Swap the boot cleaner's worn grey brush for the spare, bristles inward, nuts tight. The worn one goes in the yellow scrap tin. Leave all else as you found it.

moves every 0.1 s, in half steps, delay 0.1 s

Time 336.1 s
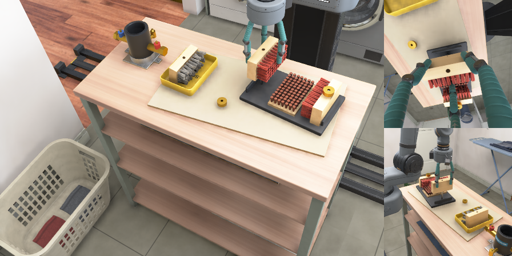C551 R534706474500600499511501599085e549591514

hold
R501498502
hold
hold
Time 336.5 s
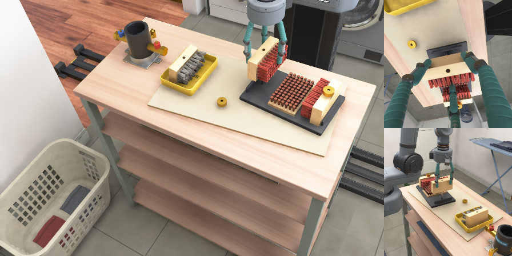C551 R534706473500600499511501599085e549591514

hold
R500500500
R499500498
R499504498
R497508499
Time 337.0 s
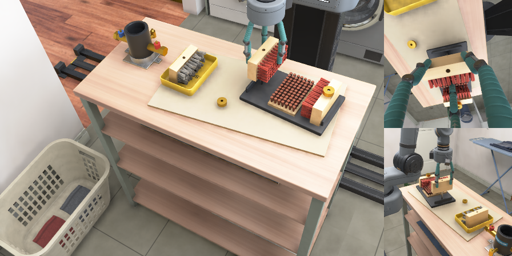C551 R534706473500600499511501599085e548591514

R497510499
R499510498
R500510500
R500510500
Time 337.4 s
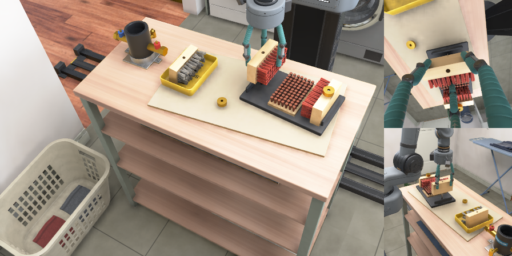C551 R533709473500600499511501599085e548592511

R500510500
R502510499
R502510499
R500510500
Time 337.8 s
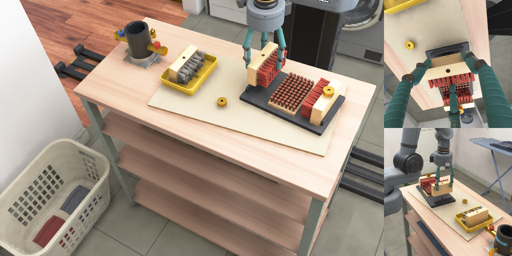C551 R534711473500600499511501599085e547592509

R500510500
R500510500
R500510500
R502510499
